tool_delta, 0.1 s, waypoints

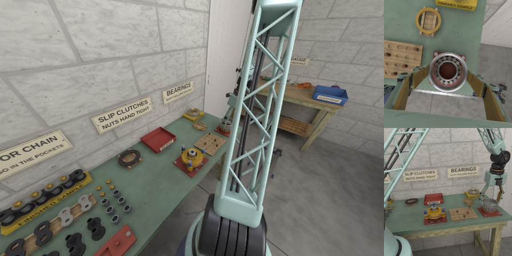R 285 576 840, -14 98 11, 64 0 76, 123. Base. Camera 670, 0 61 79, 100 0 0

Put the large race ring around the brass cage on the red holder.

R500500505500499500491 B500499500
